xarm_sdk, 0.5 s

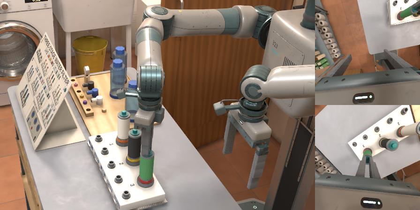R 631 83 182, 0 1 -100, -60 -80 -1, 13. L 467 354 306, 0 0 -100, 0 -100 0, 128. Base. Camera 1021 1113 1110, -31 -76 -57, -94 34 6
right.set_servo_cartesian([630.7, 83.0, 181.7, -179.5, 0.3, -36.8])
right.set_gripper_position(87)
left.set_servo_cartesian([467.0, 353.7, 306.2, 179.9, 0.1, 0.0])
left.set_gripper_position(850)
base.move(0.0, 0.0, 0.0)

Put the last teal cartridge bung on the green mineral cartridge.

right.set_servo_cartesian([631.0, 83.5, 182.7, -180.1, 0.1, -36.8])
right.set_gripper_position(160)
left.set_servo_cartesian([467.5, 353.7, 306.4, 180.0, 0.0, 0.0])
base.move(0.0, -0.1, 0.0)
